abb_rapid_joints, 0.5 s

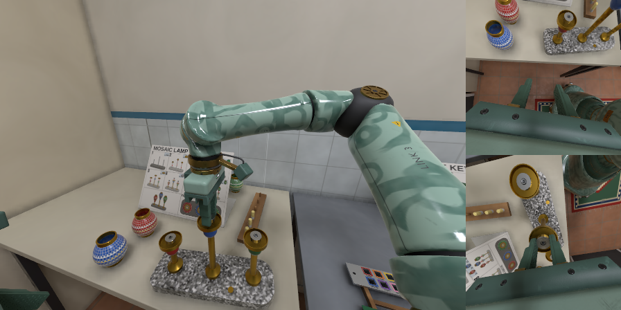R joints 148 39 -118 110 152 -99 50, 471 -182 223, 0 0 -100, -65 76 0, 24. L joints 88 42 -55 123 119 -105 -134, 484 97 180, 23 -45 -86, -89 -46 0, 45. Torso joints 207. Base. Head -36 20. Camera 202 -55 481, 76 -55 -34, -59 -81 0
T_ROB_R: MoveAbsJ [148.5,39.1,-117.9,109.5,152.3,-98.9,49.8], vmax, fine, tool0;
T_ROB_R: g_MoveTo 24.1;
T_ROB_L: MoveAbsJ [87.8,42.5,-54.6,122.9,118.6,-105.5,-133.6], vmax, fine, tool0;
T_ROB_L: g_MoveTo 45.0;
Set_torso [207.4];
Set_base [0.0,0.0,0.0];
Set_head [-36.0,20.1];

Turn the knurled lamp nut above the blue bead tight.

T_ROB_R: MoveAbsJ [149.1,38.8,-118.6,109.5,152.7,-98.7,56.2], vmax, fine, tool0;
T_ROB_R: g_MoveTo 35.1;
T_ROB_L: MoveAbsJ [87.8,42.5,-54.6,123.0,118.7,-105.5,-133.5], vmax, fine, tool0;
Set_head [-35.9,20.1];
